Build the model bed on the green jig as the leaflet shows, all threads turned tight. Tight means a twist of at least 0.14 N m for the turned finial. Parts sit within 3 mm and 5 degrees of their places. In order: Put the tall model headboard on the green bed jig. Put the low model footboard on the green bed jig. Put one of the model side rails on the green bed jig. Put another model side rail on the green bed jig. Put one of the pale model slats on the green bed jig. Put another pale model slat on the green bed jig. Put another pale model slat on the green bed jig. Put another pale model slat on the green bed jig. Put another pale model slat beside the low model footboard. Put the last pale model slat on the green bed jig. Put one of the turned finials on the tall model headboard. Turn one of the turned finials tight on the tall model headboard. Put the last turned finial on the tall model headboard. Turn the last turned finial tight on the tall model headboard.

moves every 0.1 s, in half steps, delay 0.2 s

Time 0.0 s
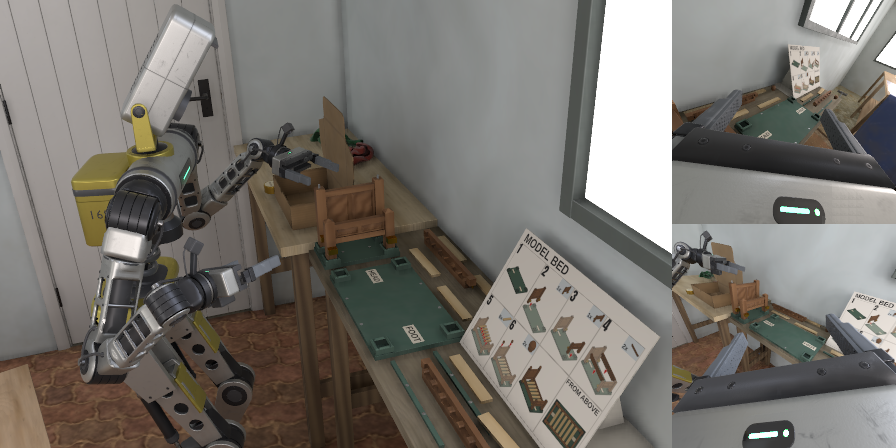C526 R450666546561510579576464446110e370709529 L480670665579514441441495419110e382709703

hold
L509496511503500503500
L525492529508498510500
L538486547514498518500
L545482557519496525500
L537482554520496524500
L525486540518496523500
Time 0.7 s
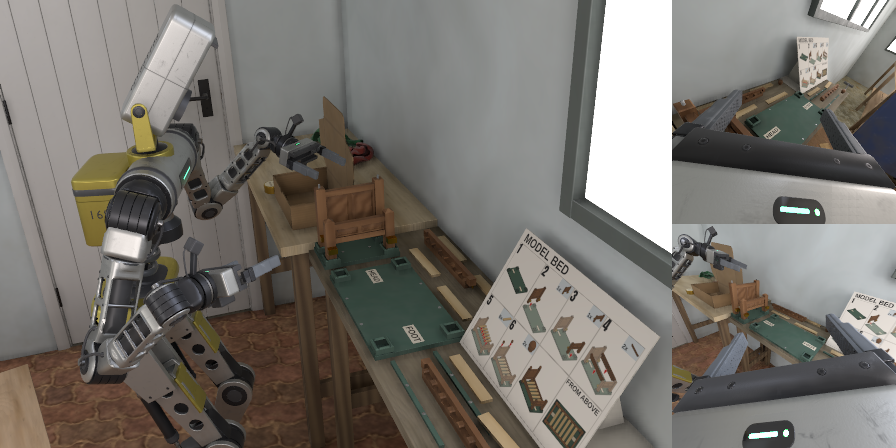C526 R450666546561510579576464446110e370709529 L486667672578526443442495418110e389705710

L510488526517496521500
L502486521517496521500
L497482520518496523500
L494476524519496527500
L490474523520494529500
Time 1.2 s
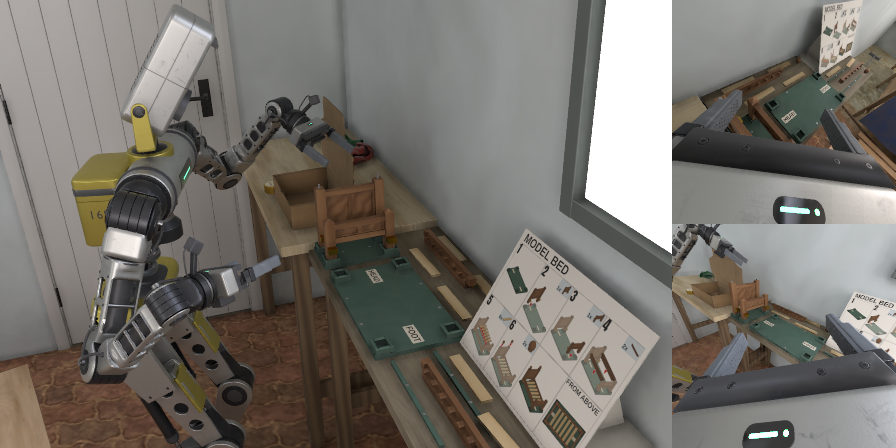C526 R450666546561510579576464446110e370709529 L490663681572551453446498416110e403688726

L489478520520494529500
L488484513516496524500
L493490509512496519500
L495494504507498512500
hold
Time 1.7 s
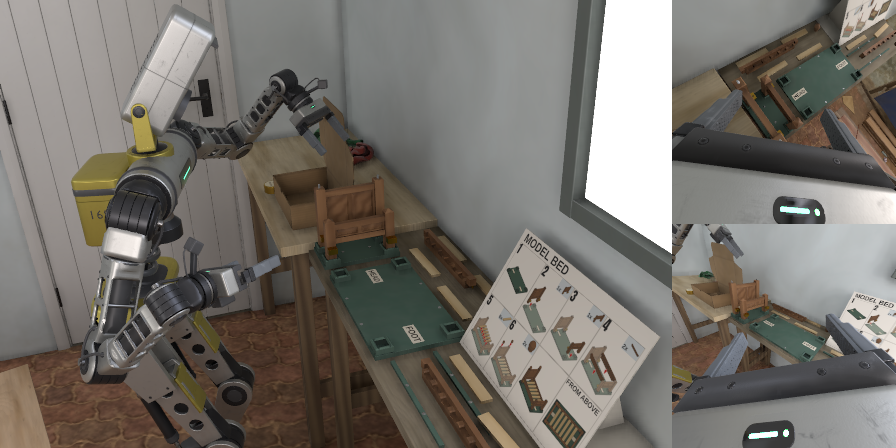C526 R450666546561510579576464446110e370709529 L488658686558574466450500413110e412668734

L500500500
hold
hold
R500494500 L500494500
R500480500e501482497 L500480500e502484499
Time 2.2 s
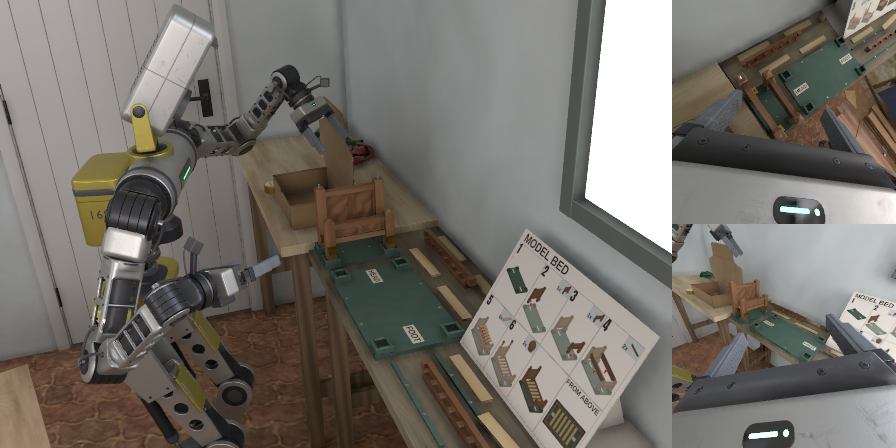C526 R450666546561510579576464446110e370709529 L487658687556577469451500413110e415666734

R500466500e500466500 L500466500e501468497
R500462500e497458503 L500460500e497460499
R500470500e498464505 L500468500e496466500
R500482500e500480504 L500482500e498480501
L500496500
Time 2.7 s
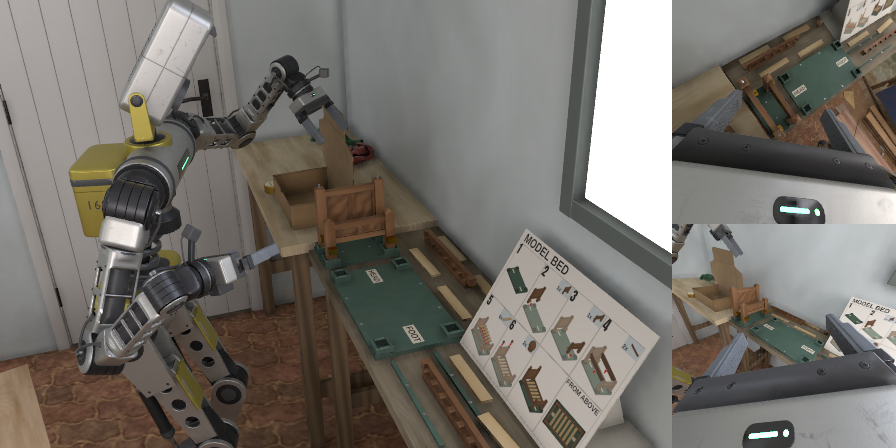C526 R450658546561510579576464446110e370703529 L487650687556577468451500413110e416660734

R500500500
hold
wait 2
B501500496
B503500489
B505500479
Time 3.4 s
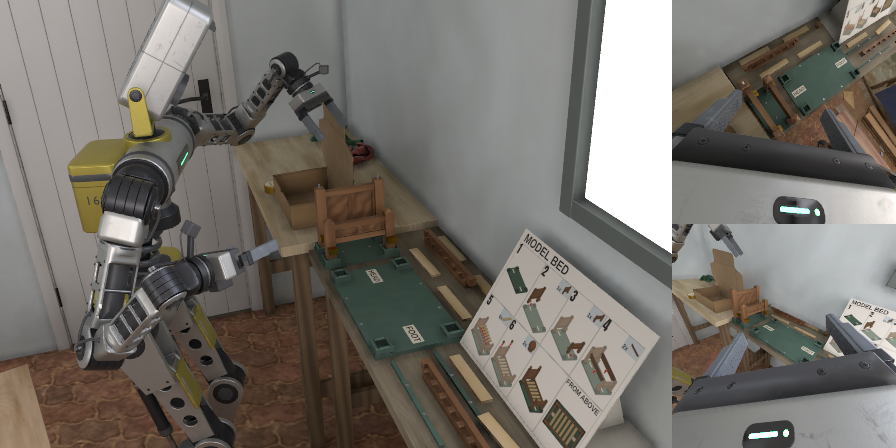C526 R450657546561510579576464446110e370701529 L487649687556577468451500413110e415657734

L502500499 B507500470
L501500497 B509500461
R499500498 B512499453
B514499445
B515499438
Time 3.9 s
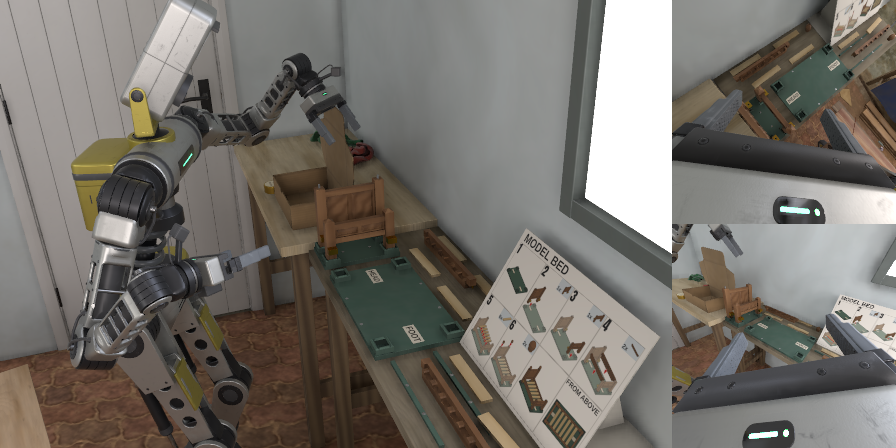C526 R446657540568510573571464439110e366701530 L496649676553577464443500418110e429657730

L502500499 B516499432
B517499428
L501500497 B518499424
B519499421
B520498419
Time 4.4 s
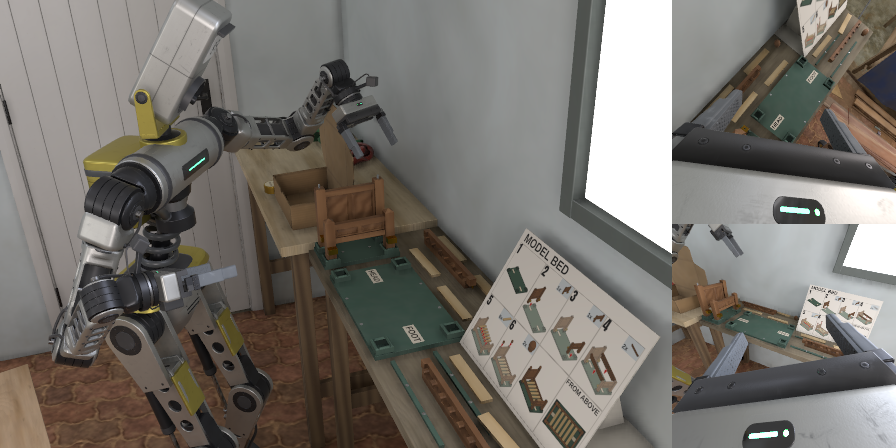C526 R435657524583510555554464424110e355701534 L517649645543577452425500433110e464657713

B520498418
B520499419
R498500501 B519499421
B518499423
B518499427
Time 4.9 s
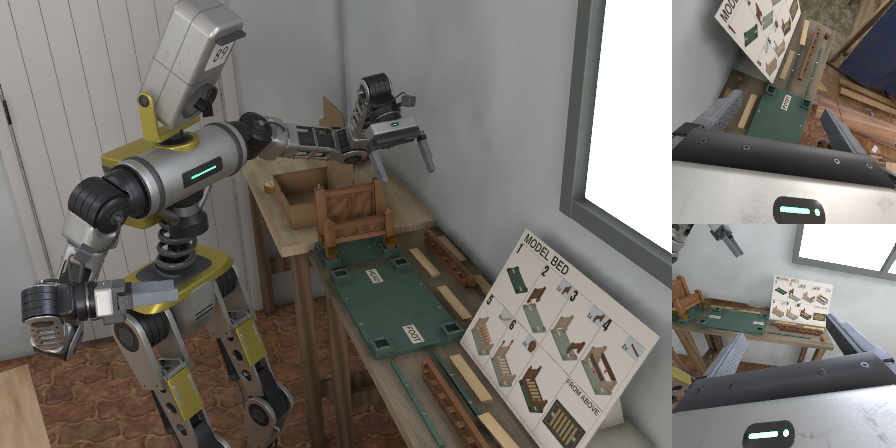C526 R416657509596510527529464411110e343701543 L530649600526577442409500459110e500657681

B517499432
R502500499 B515499438
B513499445
B512499452
L501500502 B510499460
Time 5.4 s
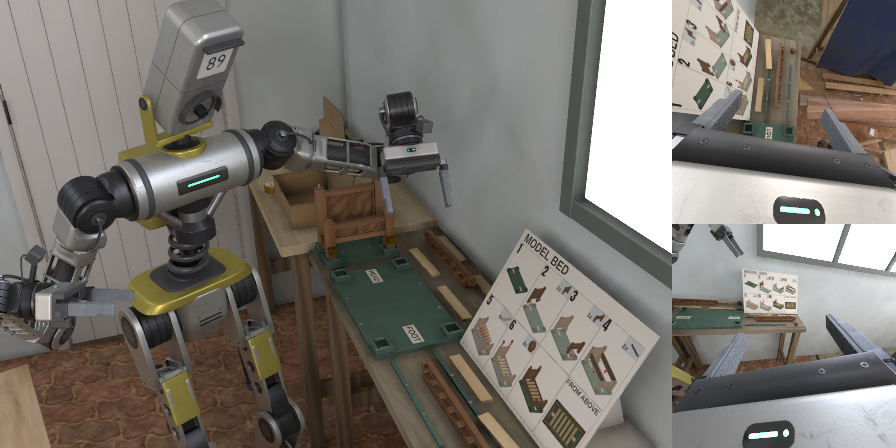C526 R398657501599510503507464407110e335701553 L531649562511577437402500482110e523657644

L501500502 B507500469
B505500478
B503500487
R502500499 L501500502 B501500497
B500500505
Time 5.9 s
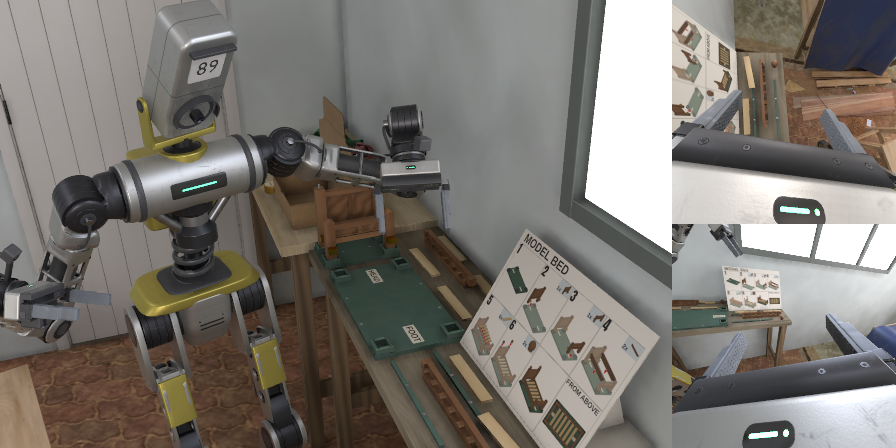C526 R386657499599510487491464407110e331701559 L526649537501577436400500498110e531657624

B501500512
B502500518
R502500499 B502500525
L501500502 B503500531
L501500504 B503500537
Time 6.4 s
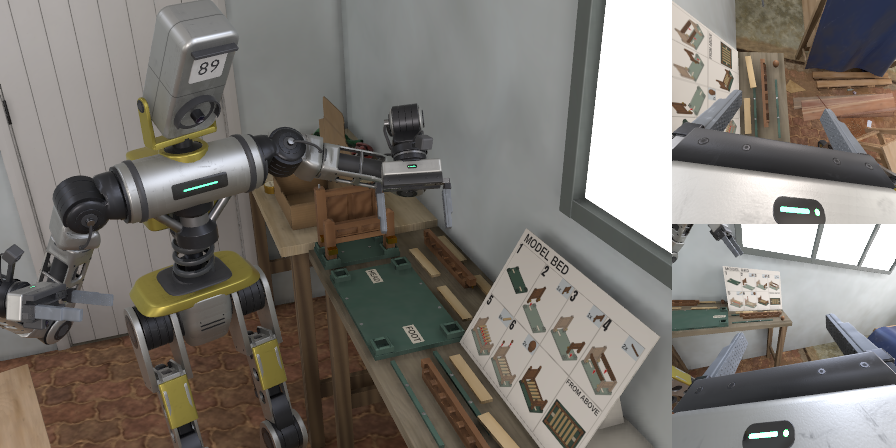C526 R388657498599510490494464407110e333701557 L528649540503577436400500496110e530657626

R502500499 B504500543
B504501549
B505501555
B505500560
B506500564
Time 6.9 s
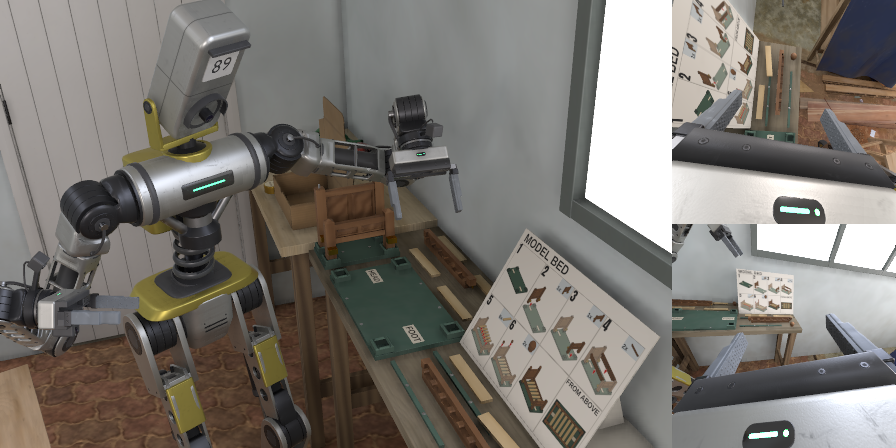C526 R402657495600510502506464407110e340701545 L535649555511577437401500483110e526657643

B506500568
L501500502 B506500572
B506501576
R500500500 B507501579
B507501581
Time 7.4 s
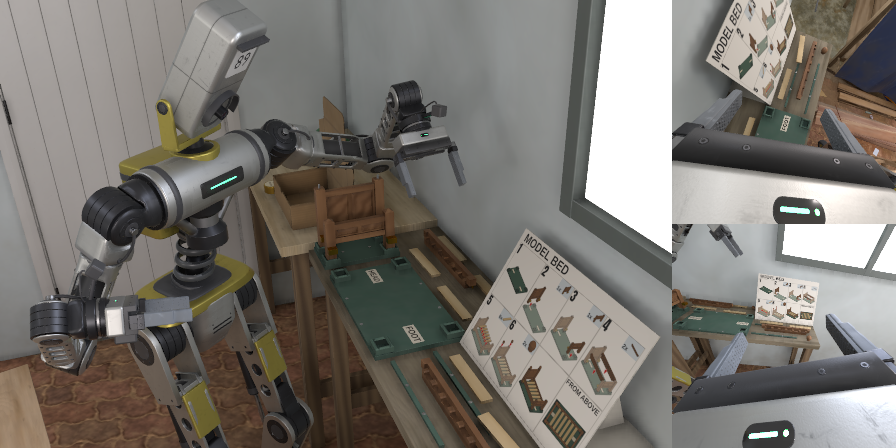C526 R431657495595510529530464412110e357701527 L543649587527577442409500458110e512657668

B507500583
B507500584
B507500585
B508501585
B508501585
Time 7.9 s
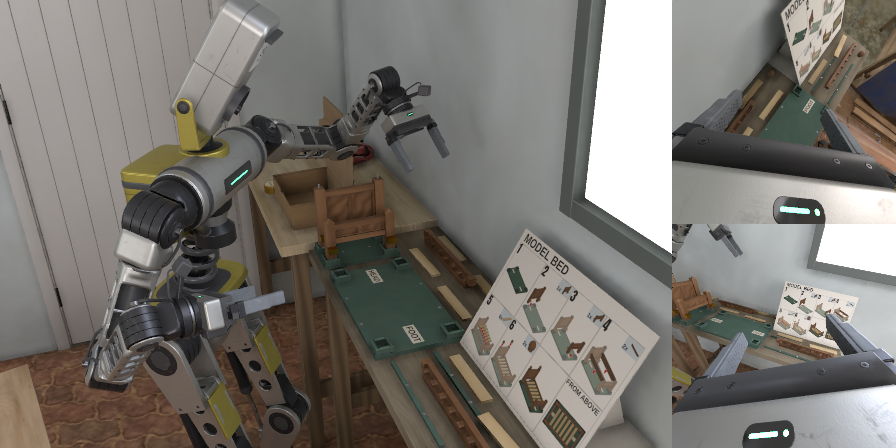C526 R463657504582510556556464425110e382701512 L542649627543577453426500432110e487657694

B507501584
B507500582
B507500580
B507500578
B506501576
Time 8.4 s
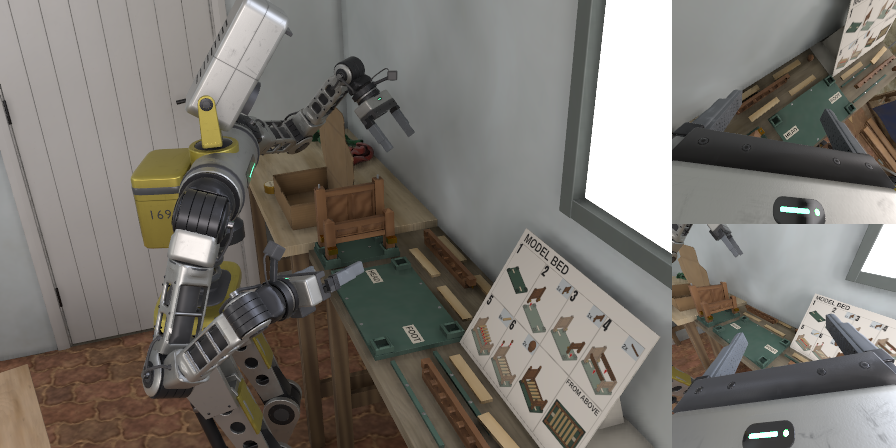C526 R492657523560510579576464446110e412701506 L528649665556577469451500413110e455657711

B506501572
B506501568
B506500564
B505500559
B504500554
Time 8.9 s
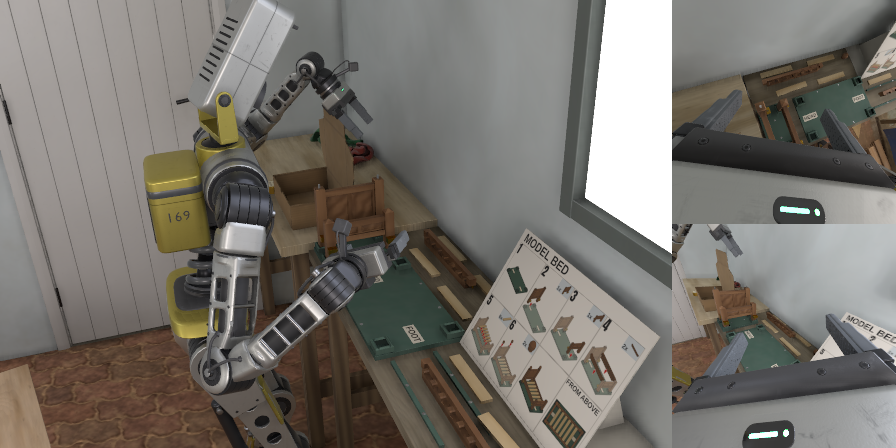C526 R511657547536510593588464469110e439701508 L506649693563577485478500403110e423657718

B504500549
B504500543
L502500499 B503500537
R499500498 B503500530
B502500524
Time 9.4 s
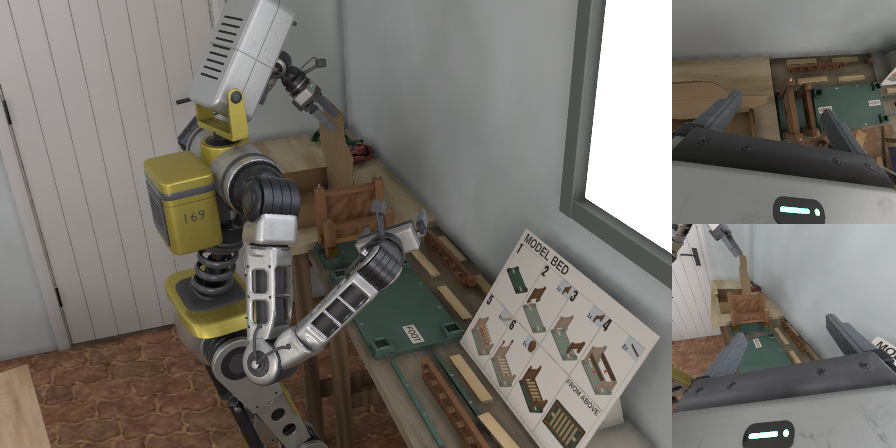C526 R520657566517510598592464487110e457701514 L487649708564577498497500400110e400657716

L502500499 B501500518
R499500498 L502500499 B501500511
R499500498
L502502499
hold
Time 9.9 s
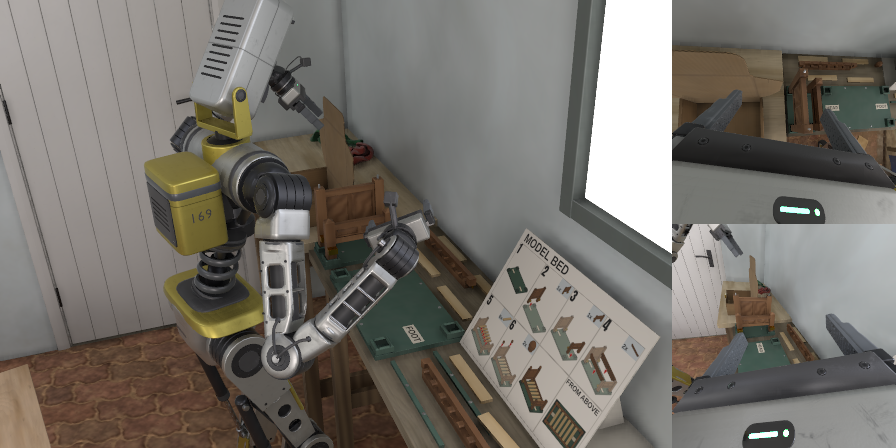C526 R522657575509510599593464495110e464701518 L478649713564577504506500400110e391657715

hold
hold
R526506496493506505500 L512512487501496502489
R552512490484514509500 L524526473499492503464
R566522488476524516500 L536542460500488504500
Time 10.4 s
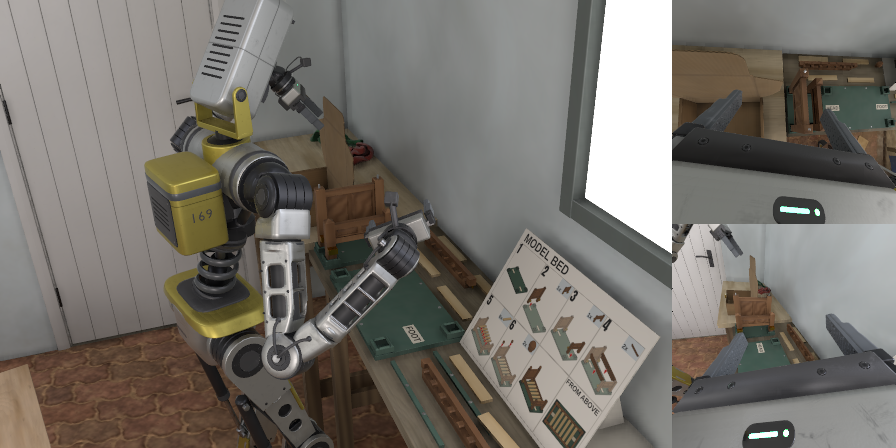C526 R523657575509510599593464495110e464701518 L478649713564577504506500400105e391657715

R567532490470532521500 L540556454500486504481
R565540491465534525500 L541564451500486504500
R563544490464532528500 L541568451498486505496
R561550491464532529500 L540568454499486507500
R556556490465530531500 L534566461499486507500
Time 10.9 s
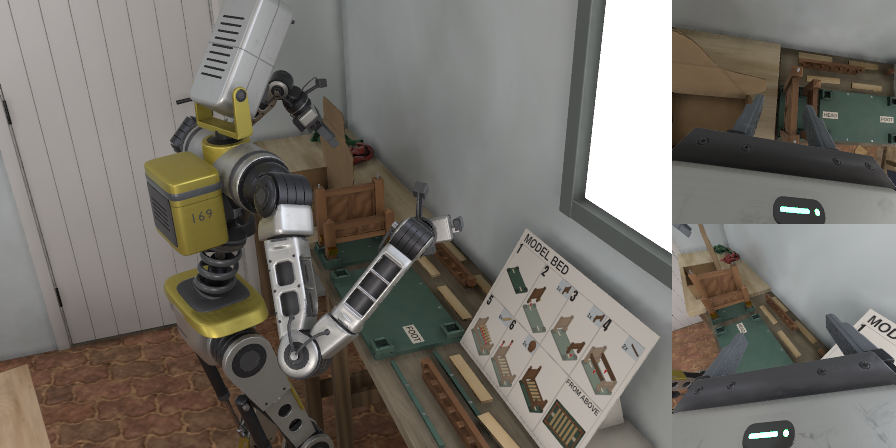C526 R540665572528539588595478479110e473694508 L488663702560579511518500402051e400663714

R550558491466528533500 L522554474499488503500
R542556492468526532500 L511540485499492503500
R526544494476520525500 L504522494
R514530497483514517500
R506516498491508510500
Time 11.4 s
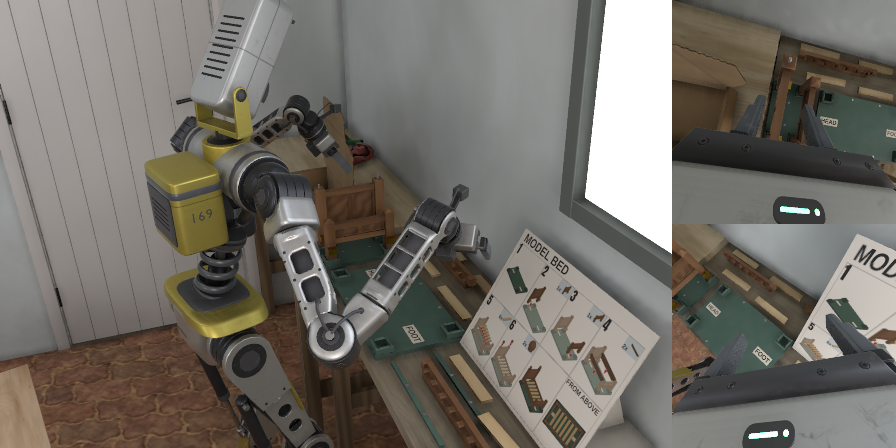C526 R553680569531572562591497459110e487680497 L494677694555582516528500404051e408670710

hold
hold
hold
R498500501 L510516503
L519534505
L522550506
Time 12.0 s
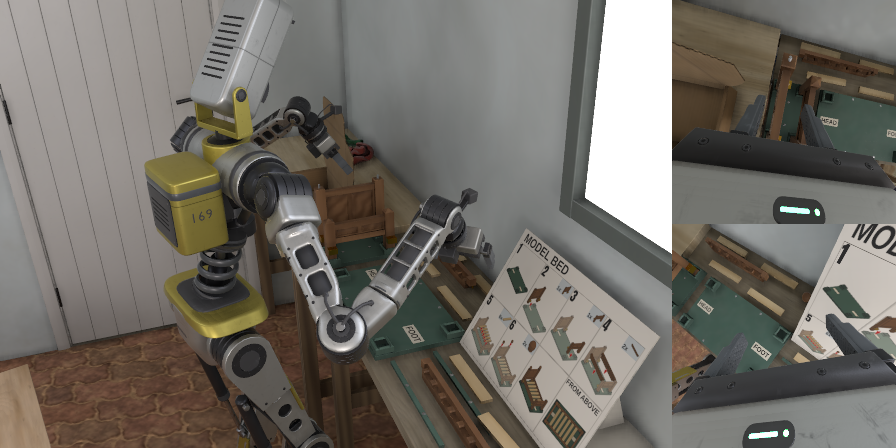C526 R555683569529577557589500454110e491676496 L494678694555582516528500404051e408671710

L519556505
L510560504501500497500
L504558500
L500546500
L500532500
